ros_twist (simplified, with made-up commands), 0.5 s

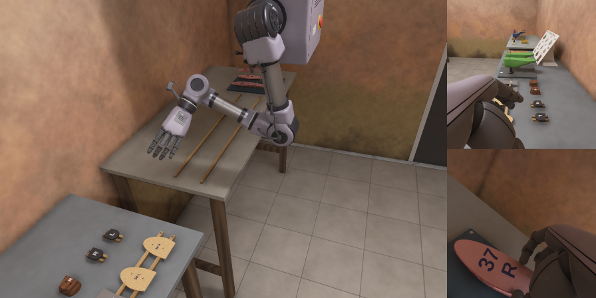R 354 -631 881, 1 -7 -100, 5 -100 7, 21, tips 16 21 108, 23 71 110, 5 44 69, -11 41 61, -27 39 55. L 328 399 1053, 58 21 -79, 27 -96 -5, 96, tips 15 12 123, 26 -105 124, 5 -106 125, -16 -106 122, -40 -102 103. Base. Camera -254 1084 1628, 37 -72 -58, -92 -39 -9

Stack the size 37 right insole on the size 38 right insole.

right_twist: {linear: {x: 0.000, y: -0.035, z: -0.046}, angular: {x: 0.09, y: -0.10, z: -0.26}}
right_gripper: {position: 0.007}
right_thumb: {thumb_x: 0.000, thumb_y: 0.000, thumb_z: 0.000}
right_index: {index_x: 0.000, index_y: 0.000, index_z: 0.000}
right_middle: {middle_x: 0.000, middle_y: 0.000, middle_z: 0.000}
right_ring: {ring_x: 0.000, ring_y: 0.000, ring_z: 0.000}
right_little: {little_x: 0.000, little_y: 0.000, little_z: 0.000}
left_twist: {linear: {x: 0.000, y: 0.000, z: 0.000}, angular: {x: 0.00, y: 0.00, z: 0.00}}
left_gripper: {position: 0.096}
left_thumb: {thumb_x: 0.000, thumb_y: 0.000, thumb_z: 0.000}
left_index: {index_x: 0.000, index_y: 0.000, index_z: 0.000}
left_middle: {middle_x: 0.000, middle_y: 0.000, middle_z: 0.000}
left_ring: {ring_x: 0.000, ring_y: 0.000, ring_z: 0.000}
left_little: {little_x: 0.000, little_y: 0.000, little_z: 0.000}
cmd_vel: {linear: {x: 0.000, y: 0.000}, angular: {z: 0.000}}
